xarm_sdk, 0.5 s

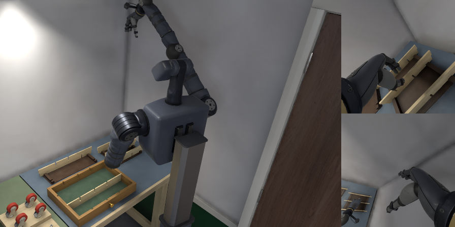R 629 -85 815, 0 0 -100, 100 0 0, 96, tips 15 -12 123, 21 106 124, 4 106 125, -13 107 122, -28 104 102. L 575 -33 97, 17 -1 -99, -98 6 -17, 24, tips 16 -27 125, 21 -68 126, 4 -65 125, -9 -33 67, -20 -33 62. Base. Camera -925 786 1301, 68 -55 -49, -56 -82 12
right.set_servo_cartesian([629.2, -84.9, 815.2, -180.0, 0.0, 90.0])
right.set_gripper_position(850)
right.move_thumb(14.9, -12.1, 123.0)
right.move_index(21.1, 105.7, 124.2)
right.move_middle(4.0, 106.3, 125.3)
right.move_ring(-12.5, 106.7, 121.6)
right.move_little(-28.1, 104.4, 102.2)
left.set_servo_cartesian([575.1, -32.8, 96.6, -170.4, 0.0, -93.4])
left.set_gripper_position(215)
left.move_thumb(15.5, -27.1, 124.8)
left.move_index(21.0, -67.6, 125.6)
left.move_middle(4.2, -65.2, 125.1)
left.move_ring(-8.8, -32.7, 66.9)
left.move_little(-19.6, -33.2, 62.3)
base.move(0.0, 0.0, 0.0)

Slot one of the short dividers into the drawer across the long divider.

right.set_servo_cartesian([628.9, -84.7, 815.3, -180.0, 0.0, 90.0])
right.move_thumb(14.9, -12.0, 123.1)
left.set_servo_cartesian([574.0, -32.9, 59.9, -170.4, 0.0, -93.4])
left.set_gripper_position(219)
left.move_thumb(15.4, -27.2, 124.7)
left.move_index(21.0, -67.9, 125.9)
left.move_middle(4.1, -65.2, 125.2)
left.move_ring(-8.9, -32.7, 67.1)
left.move_little(-19.1, -33.3, 62.1)
base.move(-0.2, 0.0, 0.0)
